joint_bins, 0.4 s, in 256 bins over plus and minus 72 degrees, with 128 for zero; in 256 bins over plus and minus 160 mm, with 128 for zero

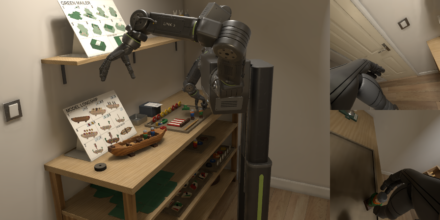R joints 43 110 -105 97 76 -61 154, 56 -652 914, 0 0 -100, -91 -40 0, 33, tips 13 17 105, 20 62 105, 6 62 105, -9 33 56, -18 33 50. L joints -7 126 30 105 111 -66 33, 474 313 1354, 0 0 -100, -100 0 0, 81, tips 13 10 103, 18 -89 104, 3 -90 105, -11 -90 102, -24 -88 86. Torso joints 824. Base. Camera 347 1400 1574, -2 -95 -30, -100 4 -4

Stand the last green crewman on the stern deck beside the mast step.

128 128 128 128 128 128 128 51 128 134 128 128 122 128 128 122 128 128 128 128 128 128 128 128 128 128 128 128 128 128 255 128 128 128 128 128 128 128 128 128 128 128 128 128 128 128 128 128 128 128
